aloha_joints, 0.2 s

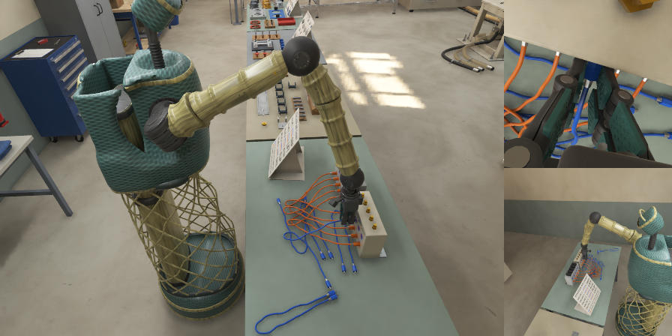R joints 121 4 -13 101 30 -20 -33, 736 -370 113, 6 -1 -100, -8 -100 0, 15. Torso joints 834. Base. Camera 307 -1196 1141, 4 76 -65, 99 -10 -5
[2.120, 0.063, -0.231, 1.759, 0.516, -0.348, -0.574, 0.13, 0.834, 0.000, 0.000, 0.000]

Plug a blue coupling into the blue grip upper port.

[2.110, 0.049, -0.242, 1.740, 0.548, -0.362, -0.592, 0.00, 0.834, 0.000, 0.000, 0.000]
